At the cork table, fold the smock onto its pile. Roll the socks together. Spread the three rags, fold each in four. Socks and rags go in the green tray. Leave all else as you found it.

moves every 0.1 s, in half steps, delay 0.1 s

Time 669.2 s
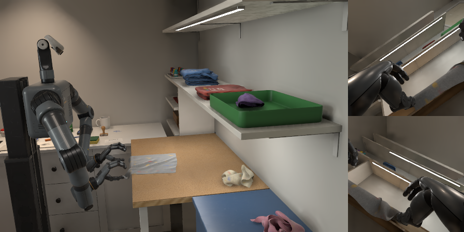C512 R427652627589525539523403510045t517516624i526577625m506577624r485577621e394603544 L420651689597524499476597500045t517484623i526423625m506423624r485423621e354601753

R486498497 L490498501t500499500
R486498497 L490498499
R488500497e486506495 L490498499
R488500497e481506491 L490498501
R488498495e483504491 L490498501
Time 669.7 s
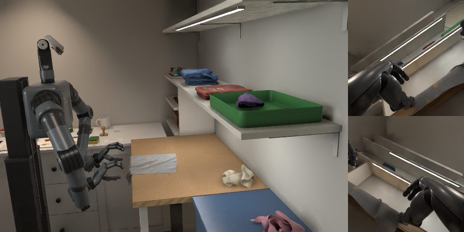C512 R423651626589525539523403510044t517517623i526577625m506577624r485577621e392604543 L417650689597524499476597500044t517483623i526423625m506423624r485423621e352601754

R488498495 L490498501
R488498495 L492498501
R488500495 L492498501
R488500497 L492498501
R490500497
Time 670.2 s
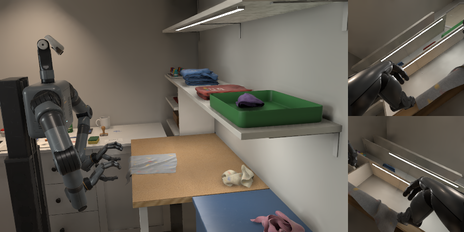C512 R420651625589525539523403510044t517517623i526577625m506577624r485577621e390604541 L414649689597524499476597500044t517483623i526423625m506423624r485423621e351601755

R492500497 L496500500
hold
hold
hold
Le484502501
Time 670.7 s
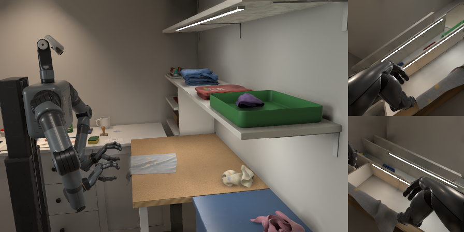C512 R418651624589525539523403510044t517517623i526577625m506577624r485577621e389604541 L413649689597524499476597500044t517483623i526423625m506423624r485423621e351600755

Le452508499
Le428512495
Le422512491
Le423514485
Le425514479
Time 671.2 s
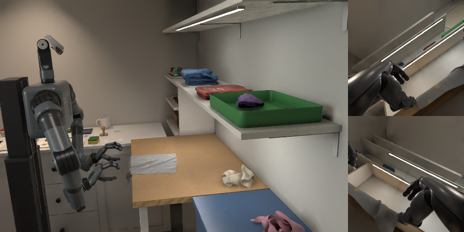C512 R418651624589525539523403510044t517517623i526577625m506577624r485577621e389604541 L414649689597524499476597500044t517483623i526423625m506423624r485423621e337603754

Le426512473
L498500500e424512467
Le426514461
L498500500e429514455
Le431512447
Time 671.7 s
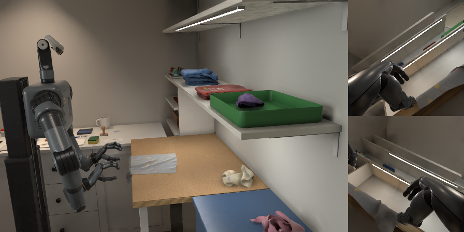C512 R418651624589525539523403510044t517517623i526577625m506577624r485577621e389604541 L414649689597524499476597500044t517483623i526423625m506423624r485423621e317607746

Le434510441
Le440510436
L498502500500498502500e444510432
Le451508429
L500500500500500500500e459508425
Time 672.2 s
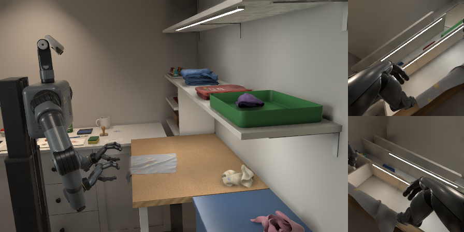C512 R418651624589525539523403510044t517517623i526577625m506577624r485577621e389604541 L414649689597524499476597500044t517483623i526423625m506423624r485423621e300610729

Le465508421
Le471506422
L498500498e479504422
Le485504423
Le491502423
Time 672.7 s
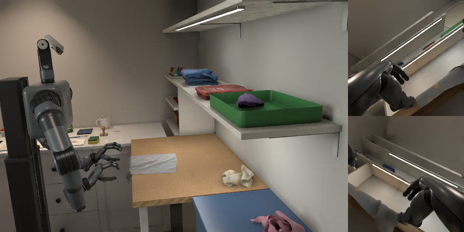C512 R418651624589525539523403510044t517517623i526577625m506577624r485577621e389604541 L413649689597524500476597500044t517483623i526423625m506423624r485423621e291611708

Le497502424
R500496500 L502498500e501500430
R500486498500502502500 L502490500500502504500e495494454
R502474496498502506500 L500476504499504508500e485484479
R502458496495502510500 L501460508499506512500
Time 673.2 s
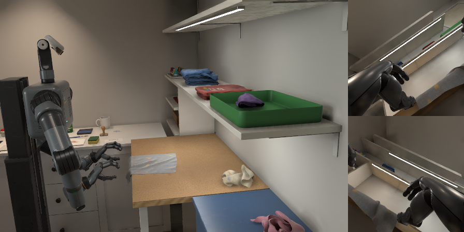C512 R418649624589526538524403510044t517517623i526577625m506577624r485577621e389604540 L414648689597526499474597501044t517483623i526423625m506423624r485423621e289611690

R506446494493502516500 L505450510501508516500
R513434493491502519500 L509438511503510522500
R519428493490504523500 L515434511502510526500
R524442496490504527500 L521446509502508528500
R532460500490504527500 L528462506502504530500
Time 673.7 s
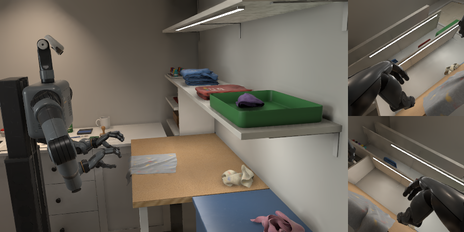C512 R422633622583545533542411516044t517517623i526577625m506577624r485577621e390590530 L416633692589545491455589505044t517483623i526423625m506423624r485423621e282604693

R546474503490504527500e513448483 L544474505504504532500
R562482504488502529500e517446489 L562482504504504532500
R574486505488502529500e517448491 L576486505504502530500
R580488505490502529500e518452499 L584488504504500530500
R582490506490504527500e520458499 L588490504504500530500
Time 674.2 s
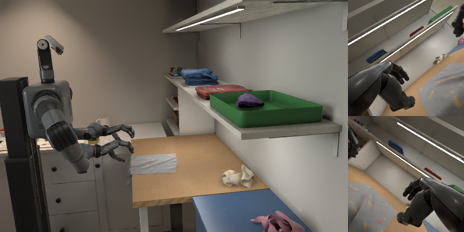C512 R435629623569567525563426523044t517517623i526577625m506577624r485578621e393575526 L429628693573567490433574509044t517483623i526423625m506423624r485423621e290612702

R584490506490504527500e524462506 L590492504504502528500
R582494506490504527500e526466508 L590494502504502528500
R578494505490504527500e529468514 L588496502506500530500
R574500505490506529500 L582500500506498532500
R568506509490506529500 L576504497504498532500
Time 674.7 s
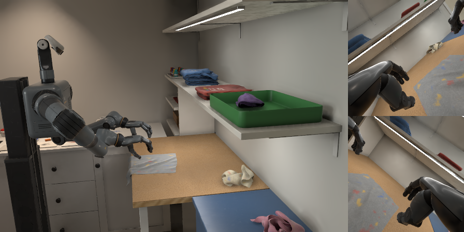C512 R456627624549586516581448527044t517517623i526577625m506577624r485578621e400564528 L452627693551586492415552513044t517483623i526423625m506423624r485423621e324626714

R563512510492508530500 L572512497504496530500
R561518510492510530500 L571518495504494530500
R557526510492512530500e547490543 L571524495504494528500
R555534512492514528500e549494549 L569530495504494528500
R555542510494514528500 L565540494502492528500
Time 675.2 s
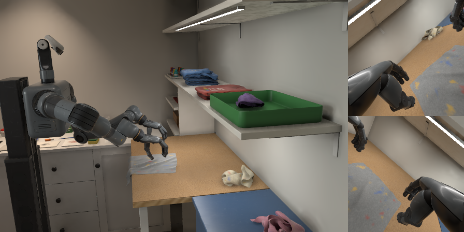C512 R473632627523597506594476523044t517517623i526577625m506577624r485578621e411561537 L472632692524597498403524511044t517483623i526423625m506423624r485423621e357626716

R551548510494514526500 L560548496502490526500
R540550507497512520500 L544550497503490520500
R526550504497510514500 L526546500501492512500
R514540501497508508500 L512538501502494506500
R506528500500506502500 L506526500502496502500e508496507
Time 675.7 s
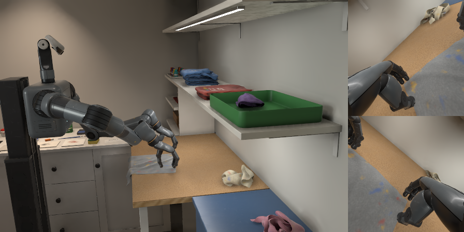C512 R485647629501600500599499511044t517517623i526577625m506577624r485578621e421565549 L486646692501600500400501502044t517483623i526423625m506423624r485423621e375620711

R502514498 L502514500500498500500e503496510
R498506498500500500500
R498500500
L498500500500500500500
hold
L500500500
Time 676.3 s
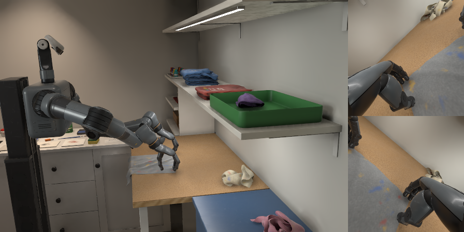C512 R485649628500600500600500509044t517517623i526577625m506577624r485578621e421567551 L486648692500600501400500501044t517483623i526423625m506423624r485423621e376619712

hold
R500502500 L500502500
L500504500
L500506500
L500504500
R500502500 L500504500
L500504500
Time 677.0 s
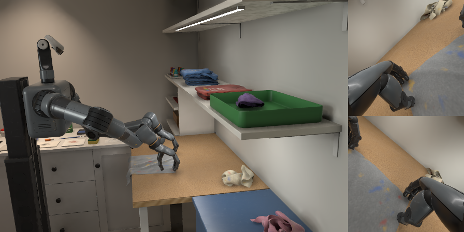C512 R485650628500600500600500509044t517517623i526577625m506577624r485578621e421567551 L486649692500600501400500501044t517483623i526423625m506423624r485423621e376620712

hold
hold
hold
R500500500 L498500500
L498502500
R500502500 L500504500
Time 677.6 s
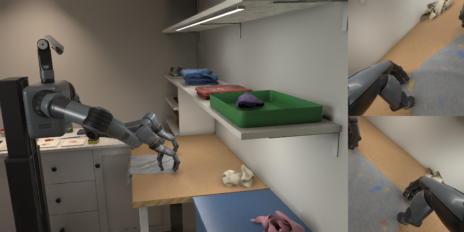C512 R486650628500600500600500509044t517517623i526577625m506577624r485578621e421567551 L486650692500600501400500501044t517483623i526423625m506423624r485423621e376620712

L500504500
R500502500 L500504500
L500506500
Li500499500
L498506500
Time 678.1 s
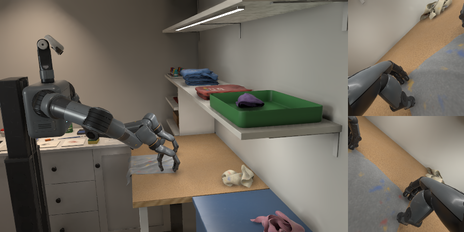C512 R485650628500600500600500509044t517517623i526577625m506577624r485578621e421568551 L486651692501600500400501501043t517483623i526424625m506423624r485423621e376620712

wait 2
R500502500
hold
Li500499500
R502502500
hold
